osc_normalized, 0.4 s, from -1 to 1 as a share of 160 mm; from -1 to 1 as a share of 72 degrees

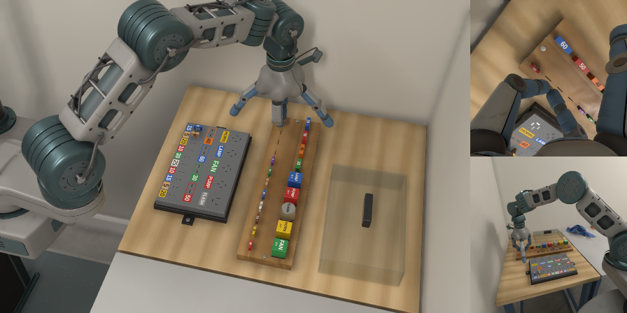R 551 345 866, 7 0 -100, 2 -100 0, 0, tips 0 -11 156, 109 0 150, 0 9 157, -108 0 150. Base. Camera 675 -619 1833, -15 64 -75, 97 24 1

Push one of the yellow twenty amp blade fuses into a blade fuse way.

[-0.323, -0.164, 0.033, 0.001, -0.001, 0.343, 1.00, 0.000, 0.000, 0.000, 0.000, 0.000, 0.000, 0.000, 0.000, 0.000, 0.000, 0.000, 0.000, 0.000, 0.000, 0.000]
